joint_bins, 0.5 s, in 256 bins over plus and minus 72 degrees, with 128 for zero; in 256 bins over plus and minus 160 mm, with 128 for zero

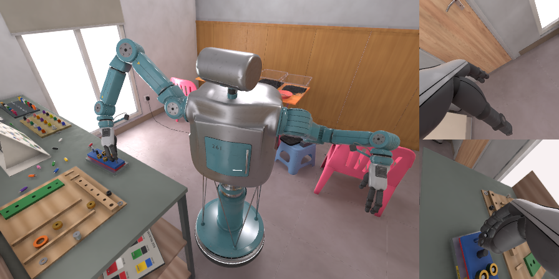R joints 25 139 -75 119 25 37 54, 264 -508 80, 2 2 -100, 88 48 3, 10, tips 15 33 124, 24 58 126, 6 57 125. L joints -42 18 88 124 90 -88 -37, 145 540 49, 0 0 -100, -100 0 0, 96, tips 15 12 123, 21 -106 124, 4 -106 125. Torso joints 217. Base. Camera 832 165 676, -78 -28 -56, -33 94 -1

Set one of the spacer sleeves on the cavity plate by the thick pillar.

130 121 126 127 128 123 124 0 128 128 128 128 128 128 128 128 128 128 128 128 128 128 128 128 255 128 128 128 128 128 128 128 128 128 128 128 128 128
